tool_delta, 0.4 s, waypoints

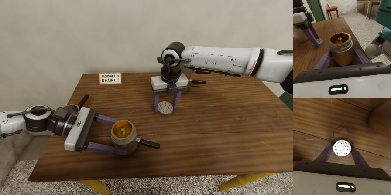R 84 452 367, 0 100 0, 98 0 19, 74. L -75 416 201, 91 42 -3, -3 0 -100, 81. Base. Camera 467, 0 73 69, 100 0 0

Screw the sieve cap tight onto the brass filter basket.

R499499496500500500490 L500500501500500500490 B500500500
